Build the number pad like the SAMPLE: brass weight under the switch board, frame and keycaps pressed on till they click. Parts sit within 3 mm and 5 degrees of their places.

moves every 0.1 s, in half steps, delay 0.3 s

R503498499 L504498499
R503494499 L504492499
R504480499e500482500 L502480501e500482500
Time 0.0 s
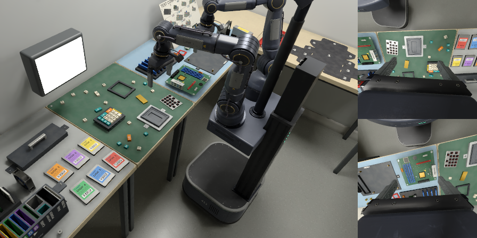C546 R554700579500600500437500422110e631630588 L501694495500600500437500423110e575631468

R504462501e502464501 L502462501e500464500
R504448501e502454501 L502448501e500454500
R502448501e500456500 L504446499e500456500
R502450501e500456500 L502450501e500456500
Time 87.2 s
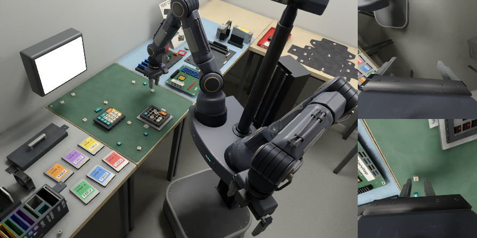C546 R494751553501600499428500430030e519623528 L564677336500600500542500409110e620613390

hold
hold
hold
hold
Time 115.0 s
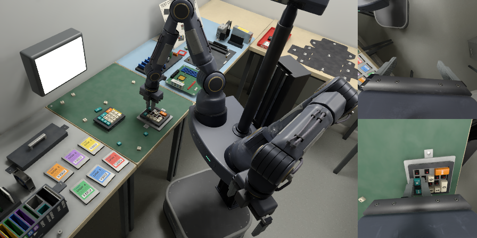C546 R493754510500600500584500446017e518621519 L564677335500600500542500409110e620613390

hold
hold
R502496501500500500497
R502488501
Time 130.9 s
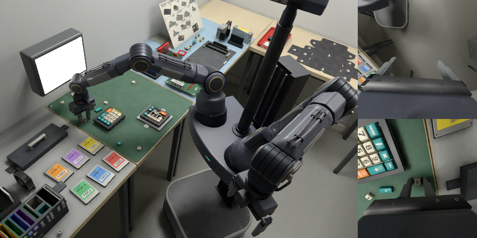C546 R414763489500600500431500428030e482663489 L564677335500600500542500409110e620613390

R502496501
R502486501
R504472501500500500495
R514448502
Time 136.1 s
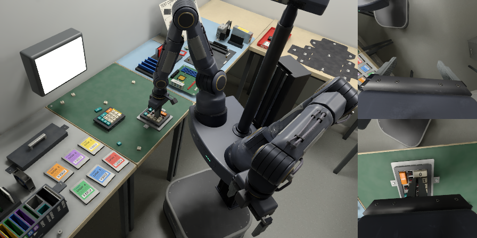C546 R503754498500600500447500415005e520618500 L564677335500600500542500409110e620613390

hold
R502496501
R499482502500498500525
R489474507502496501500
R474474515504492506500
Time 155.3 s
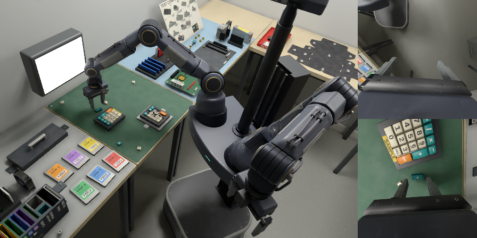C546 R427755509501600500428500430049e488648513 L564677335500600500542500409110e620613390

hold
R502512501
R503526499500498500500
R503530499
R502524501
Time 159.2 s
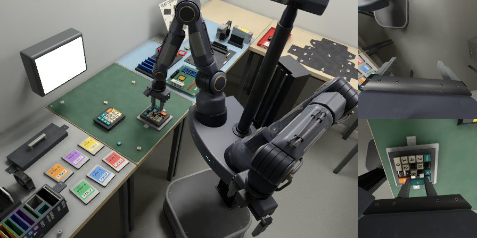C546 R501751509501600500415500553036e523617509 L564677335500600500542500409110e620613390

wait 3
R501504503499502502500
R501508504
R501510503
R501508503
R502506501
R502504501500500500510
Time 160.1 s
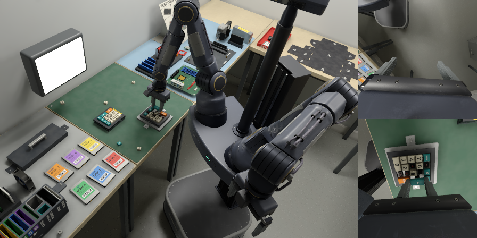C546 R501752510500600500416500554036e522618509 L564677335500600500542500409110e620613390

hold
R501498503500500500507
R501494503
R502492501
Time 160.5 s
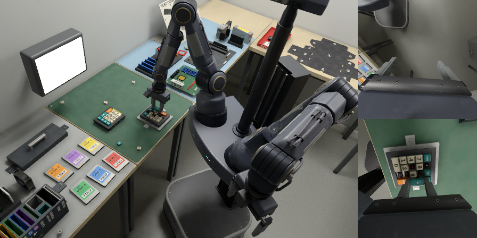C546 R501754510500600500416500554036e520619509 L564677335500600500542500409110e620613390

R502492501
R502494501
hold
hold
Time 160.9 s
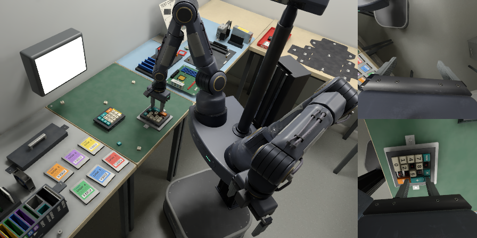C546 R501753510500600500416500554043e521618509 L564677335500600500542500409110e620613390

hold
R502500501500500500464
hold
R502506501
R502512501
R502516501
R502518501
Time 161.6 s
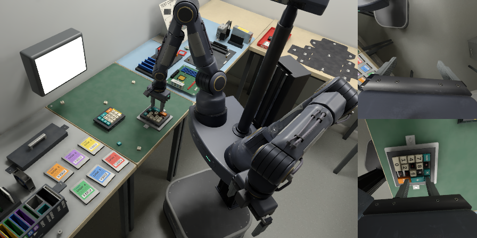C546 R501752510500600500416500554043e521618509 L564677335500600500542500409110e620613390

R499516502499500502500
hold
hold
R499498502
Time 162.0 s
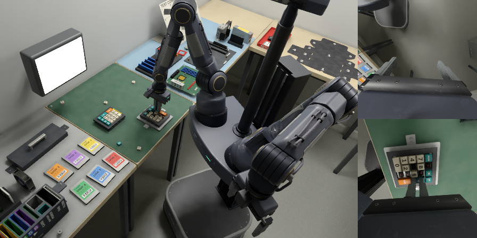C546 R502754509500600500416500554008e519619509 L564677335500600500542500409110e620613390

R500482500500500500524
R497472491500498500500
R495472475500494500500
R487480449500488500500
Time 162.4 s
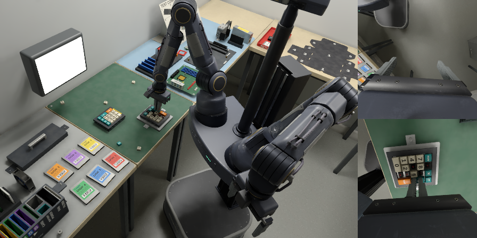C546 R502754510500600500416500554006e519619509 L564677335500600500542500409110e620613390

R480488426500484500500
R474494405500480500500
R471498396500476500500
R471498389497476501500
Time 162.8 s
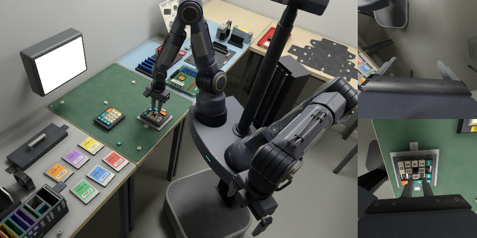C546 R500749506500600500414500551024e525616506 L564677335500600500542500409110e620613390

R470498387497474501500e487514443
R469498389498474499500e486518445
R470500393500476500500e485520443
R473506403500478500500e485524444
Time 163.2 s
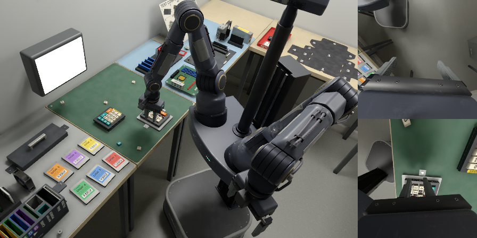C546 R494748486500600501407500537030e523618492 L564677335500600500542500409110e620613390

R477514415497480501500
R484528440497486501500
R491538463498492499500
R496532486
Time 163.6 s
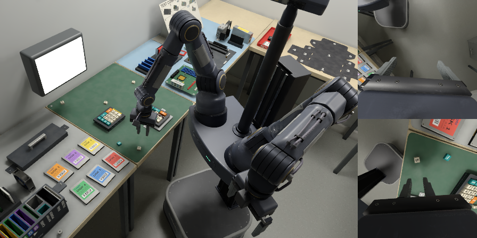C546 R487749460500600501402500518030e520622480 L564677335500600500542500409110e620613390

R496516499
R499506502499500502500
hold
hold
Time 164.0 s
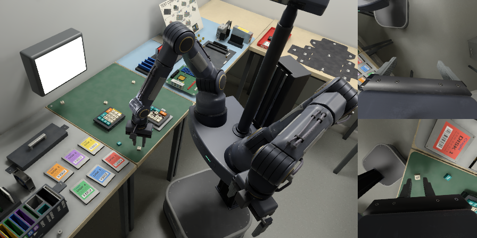C546 R484755451500600500401500511030e515628472 L564677335500600500542500409110e620613390

R501498503
hold
hold
hold
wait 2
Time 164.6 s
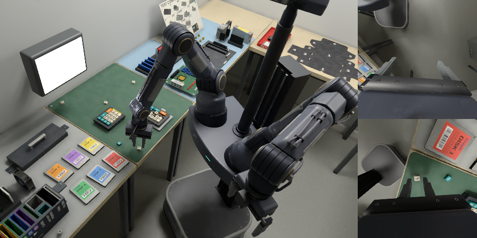C546 R484756451500600500401500511030e515628472 L564677335500600500542500409110e620613390

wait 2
R501512503
R503524503500498500500
R503530503
R501526503
R501518503
R501508503500500500483
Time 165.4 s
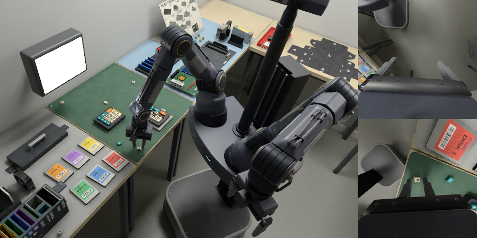C546 R484759451500600500401500511030e513630470 L564677335500600500542500409110e620613390

R502502501
hold
hold
hold
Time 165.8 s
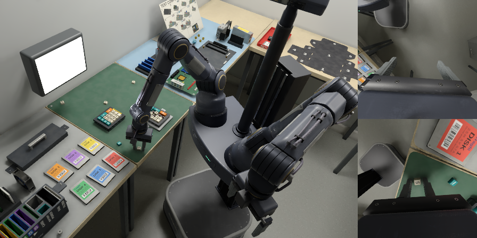C546 R484763451500600500401500511030e511632469 L564677335500600500542500409110e620613390

hold
R501498503
R501486503500500500495
R501472504
R504450514500504500500
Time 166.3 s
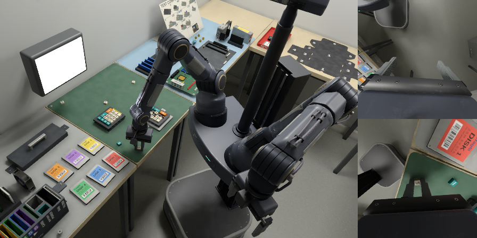C546 R484763451500600500401500511017e511633468 L564677335500600500542500409110e620613390

R509436530500508500500
R516442554500514500500
R522460579501520498500
R528480602501526498500
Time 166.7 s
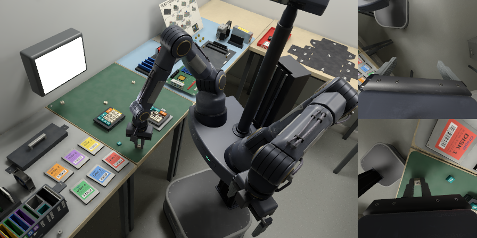C546 R484757452500600500401500512017e515629471 L564677335500600500542500409110e620613390

R530494613500530500500
R534500621500532500500
R534500621500530500500
R531502609500528500500
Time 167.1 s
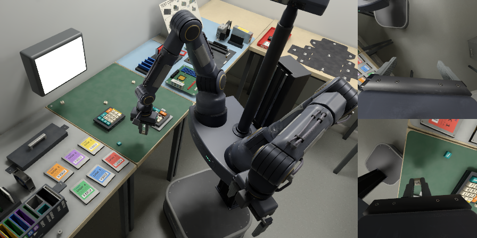C546 R488748464500600500403500522017e521620483 L564677335500600500542500409110e620613390

R526504593502524501500
R517506564502516501500
R511508544502510501500
R506508521
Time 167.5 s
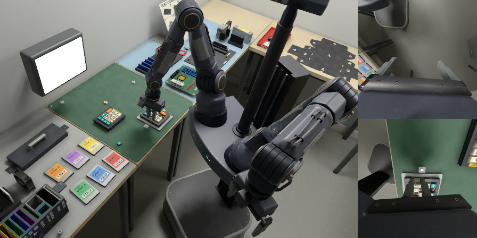C546 R496748491500600499411501546017e524617498 L564677335500600500542500409110e620613390

R502508507500502500500
hold
hold
hold
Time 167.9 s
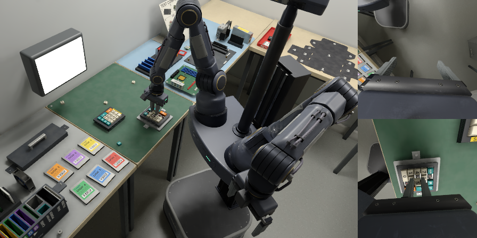C546 R499750501500600500415500553017e523617502 L564677335500600500542500409110e620613390

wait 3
R502500501
hold
R502502501
R500506500
R499512502
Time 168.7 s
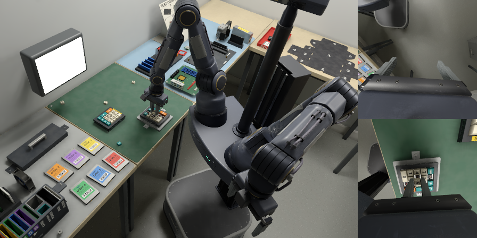C546 R499751500500600500415500553017e522617502 L564677335500600500542500409110e620613390

R499512502
R502510501501502498500
R500504500
R501502503500500500510
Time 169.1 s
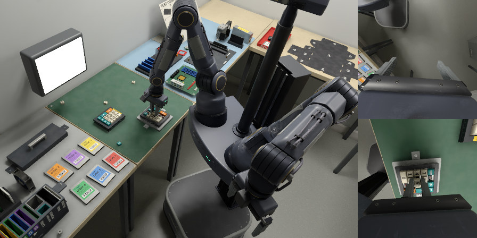C546 R498753500500600500415500553017e520618502 L564677335500600500542500409110e620613390

R501500503
R502498501500500500507
R502494501
R502492501
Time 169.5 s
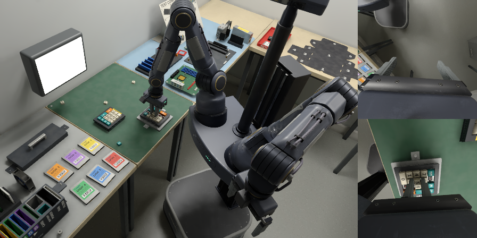C546 R498754500501600500416500554017e518619501 L564677335500600500542500409110e620613390

R501492503
R501494503
hold
hold
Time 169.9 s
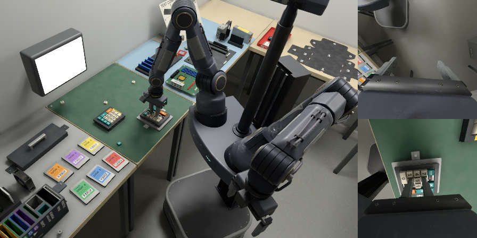C546 R498753500501600500416500554024e519619501 L564677335500600500542500409110e620613390

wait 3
R502500501499500502483
hold
R502504501
R502510501
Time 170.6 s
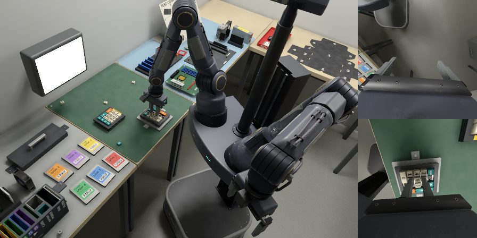C546 R498752500501600500416500554024e520618501 L564677335500600500542500409110e620613390

R502514501
R501514503
R501512503
hold
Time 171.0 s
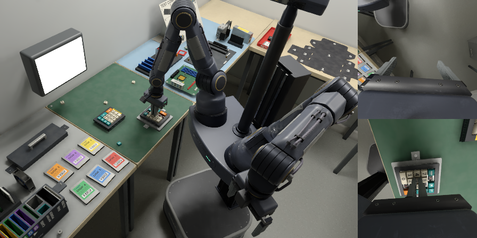C546 R498754500500600500416500554005e518619501 L564677335500600500542500409110e620613390

hold
R501496503
R499482502500496500525e522488509
R493474508500478500500e526484523
R482474517500456500500e520488534
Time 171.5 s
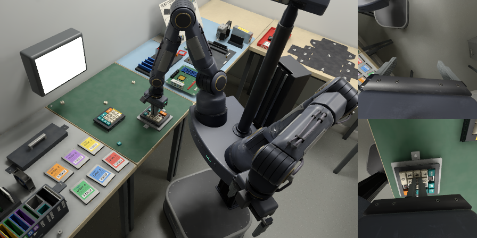C546 R498754500500600500416500554005e518620501 L564677335500600500542500409110e620613390

R460480533500438500500e505498544
R440486548500428500500e492508550
R422494557502420501500e477516551
R412498562502412501500e467524548
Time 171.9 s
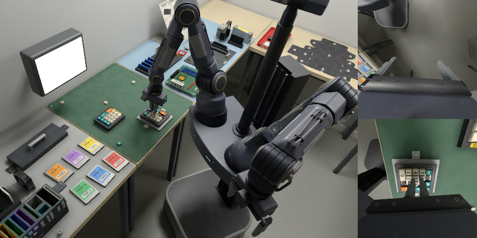C546 R496750502500600500408500540017e522617505 L564677335500600500542500409110e620613390

R405498564500404500500e462530544
R405498557500402500500e462532540
R403498552500398500500
R398500549501396503500
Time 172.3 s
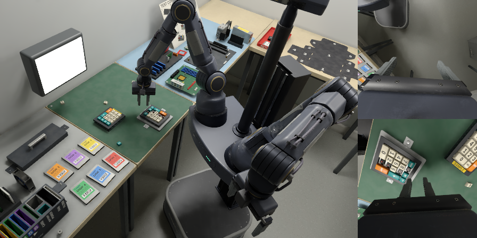C546 R481748513500600501401500483030e518621516 L564677335500600500542500409110e620613390

R395500543508396515500
R395498537512400529500
R394498528511404544500
R392504521506408552500
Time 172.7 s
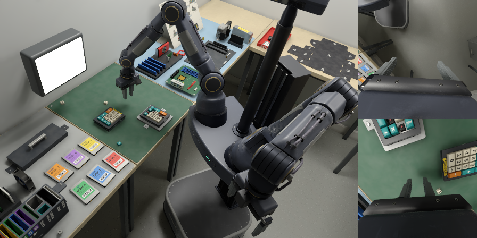C546 R460748525500600500438500422030e509628524 L564677335500600500542500409110e620613390

R397508512497418554500
R408510504492432550500
R404512496485440552500
R397514485477444549500
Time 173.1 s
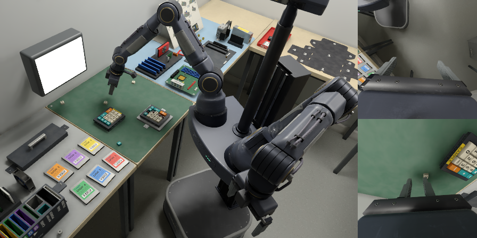C546 R437749531472596498504499400030e507635534 L564677335500600500542500409110e620613390

R392516483476458549500
R394518478476480542500
R402518466482494530500
R413516459491500514500
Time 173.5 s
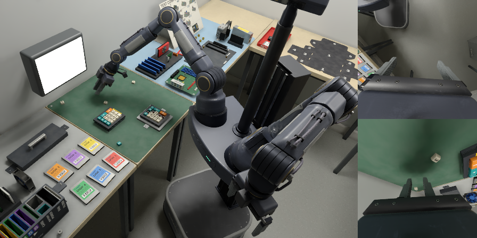C546 R417752531448580471548499412030e508657559 L564677335500600500542500409110e620613390

R422510455
R429508454
R442506460
R452504465
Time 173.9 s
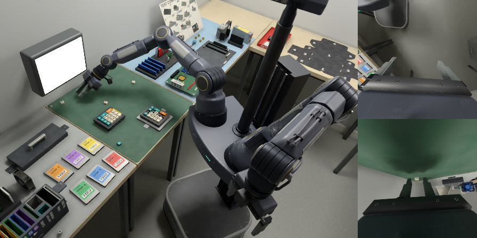C546 R398755527436564457556500417030e502683564 L564677336500600500542500409110e620613390

R461500472
R471498478
R486498485
R496498494
